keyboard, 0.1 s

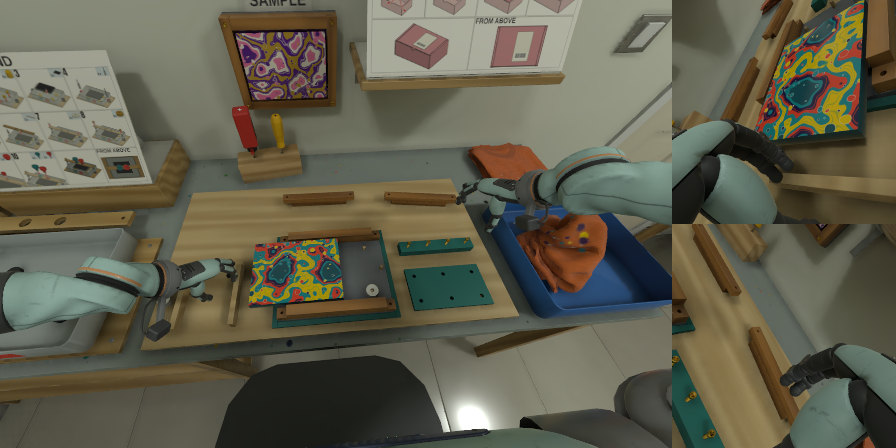R 297 410 323, 0 100 0, -41 0 91, 70, tips 13 -2 105, 17 81 106, 4 80 105. L -242 507 198, 1 100 0, -63 1 -78, 44, tips 13 -11 104, 18 -68 105, 3 -68 105. Base. Camera 579, 1 81 58, 100 -1 0

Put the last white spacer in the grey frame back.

R> x1 L> a22 f3 s2 q2 x1
